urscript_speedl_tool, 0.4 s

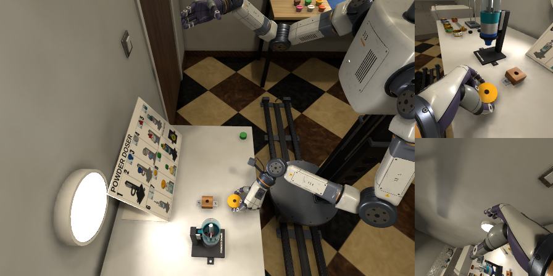R -29 392 779, -5 -10 -99, -100 0 5, 96, tips 15 -12 123, 21 106 124, 4 106 125, -13 107 122, -28 104 102. L 96 916 341, -58 80 13, 21 0 98, 38, tips 15 -9 125, 15 -80 125, 6 -43 74, -10 -40 66, -21 -39 60. Camera 1734, -2 81 58, 100 2 0

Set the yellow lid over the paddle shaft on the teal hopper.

speedl(in_tool([0.000, 0.000, 0.000, 0.00, 0.00, 0.00]), a=5) # right
rq_move(0) # right
set_thumb([0.000, 0.000, 0.000]) # right
set_index([0.000, 0.000, 0.000]) # right
set_middle([0.000, 0.000, 0.000]) # right
set_ring([0.000, 0.000, 0.000]) # right
set_little([0.000, 0.000, 0.000]) # right
speedl(in_tool([0.023, -0.002, -0.033, 0.00, 0.00, 0.00]), a=5) # left
rq_move(199) # left
set_thumb([0.002, -0.025, -0.002]) # left
set_index([0.002, 0.019, -0.002]) # left
set_middle([0.000, 0.000, -0.008]) # left
set_ring([0.000, 0.000, -0.006]) # left
set_little([0.004, 0.002, -0.009]) # left
